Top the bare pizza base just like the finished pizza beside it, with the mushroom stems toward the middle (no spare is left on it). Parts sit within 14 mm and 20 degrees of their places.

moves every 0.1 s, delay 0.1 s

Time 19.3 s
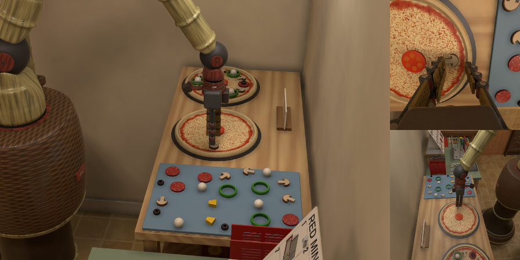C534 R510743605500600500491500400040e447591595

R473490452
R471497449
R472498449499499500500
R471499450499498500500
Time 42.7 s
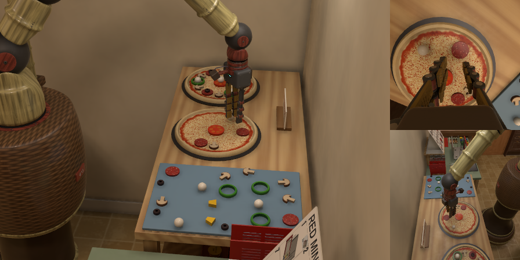C534 R531739626500600500546500411031e454599604

R504498446499499500500
R505497445
R505498445499499500500
R505498446
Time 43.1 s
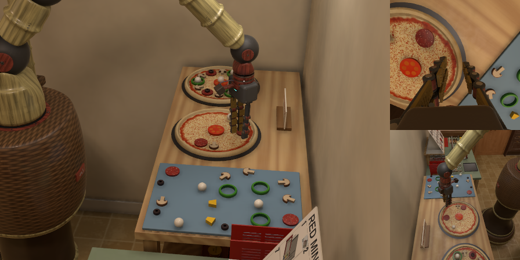C534 R533739604500600500547500412031e456598592

R505499447499499500500
R505498446
R505498446500499500500
R505498446500499499500
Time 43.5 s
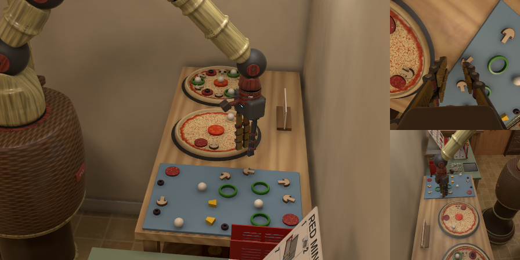C534 R536739581499600500549500413031e457599580

R505498446499499499500
R505498446499499500500
R505499447499499500500
R505504448
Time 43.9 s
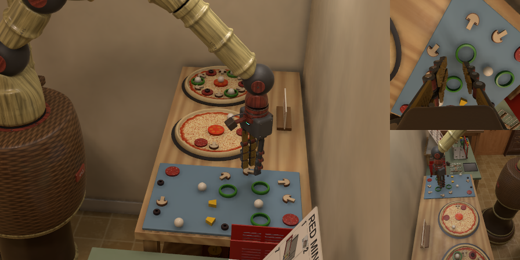C534 R539739558500600500550501413031e459601568

R504508452499499500500
R503512464
R501515479
R499511492
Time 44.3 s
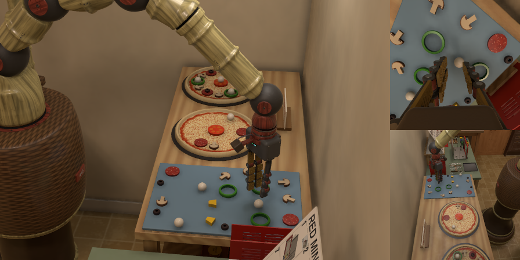C534 R541743539499600500551501414031e461607558

R499503498
hold
hold
hold
